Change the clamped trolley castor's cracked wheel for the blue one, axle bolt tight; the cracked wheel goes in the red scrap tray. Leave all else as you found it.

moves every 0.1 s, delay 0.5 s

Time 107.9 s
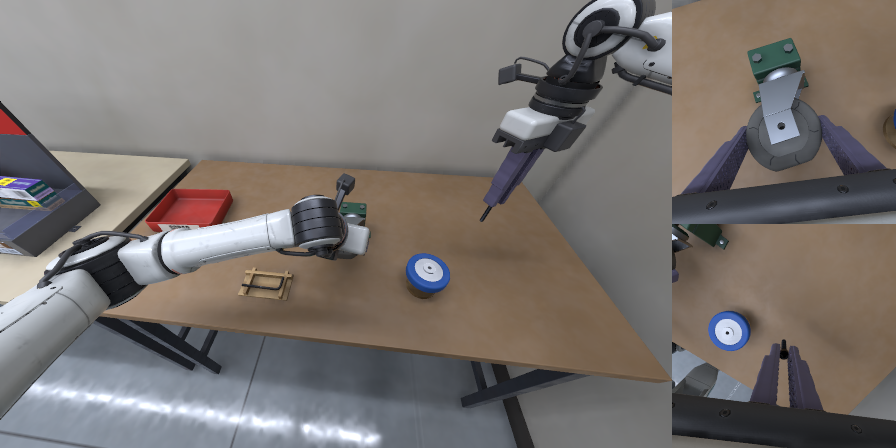C546 R581575340500600500593500537012e619520276 L505610340516582555596500472093e422568292 E500546

L455499495
L450499502500499500500e452488478
L449498511500498500500
L451498518499497500500
L453500524499497501500
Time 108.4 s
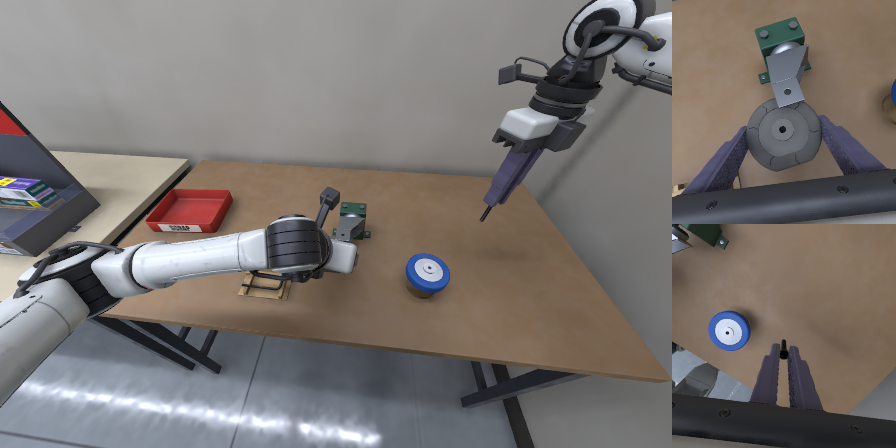C546 R581575340500600500593500537012e619520276 L498609331516582555596500472093e415569289 E500546

L454501527500496501500
L454500528501496500500
L453499529501496500500
L453499529500496500500
L454499529500496500500e488489488
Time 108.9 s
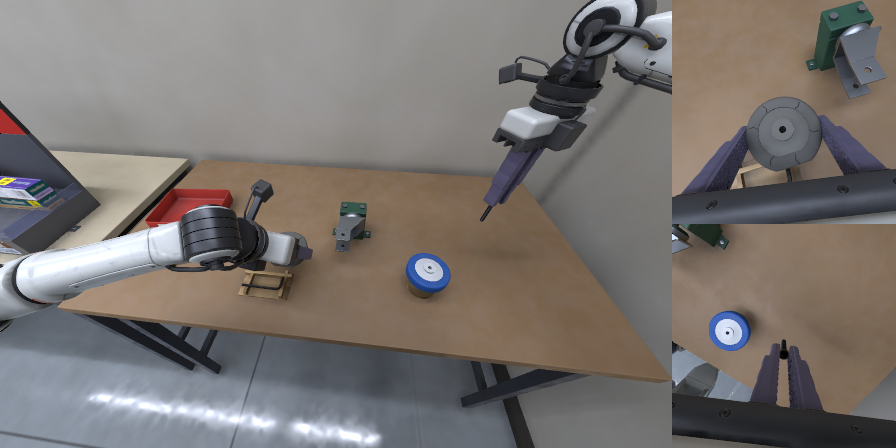C546 R581575340500600500593500537012e619520277 L471609335514582555597499475093e392563276 E500546

L454500529501496501500e491490491
L454500528501496501500e493492493
L454500528500496500500
L453499529500496500500
L453499529501496500500
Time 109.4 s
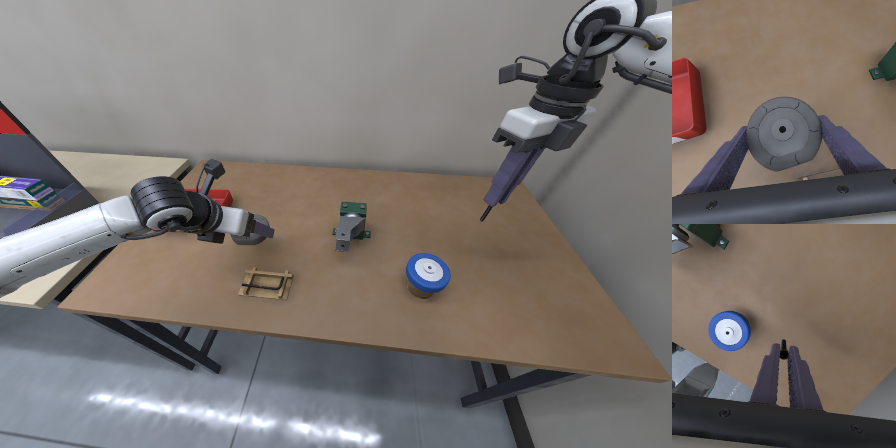C546 R581575340500600500593500537012e619520276 L445609351511582556598499482093e380558266 E500546

L454500528501496501500
L454500528501496501500
L455499528501496500500
L457499527501496500500
L460499524500496501500
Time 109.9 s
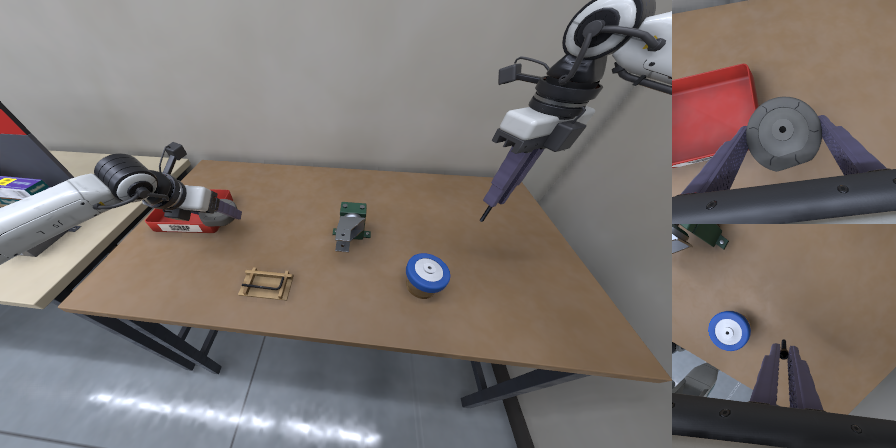C546 R581575340500600500593500537012e619520276 L419609367507582556599500489093e377554263 E500546

L471500518500497501500
L483499511
L493499505
hold
L500500500
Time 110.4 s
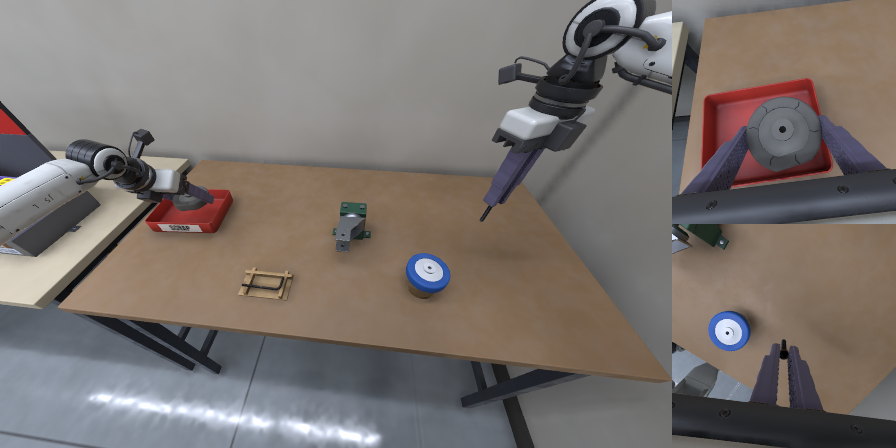C546 R581575340500600500593500537012e619520276 L394609381503582557600499496093e380553268 E500546

hold
hold
L500503500
L500509500
L500517500
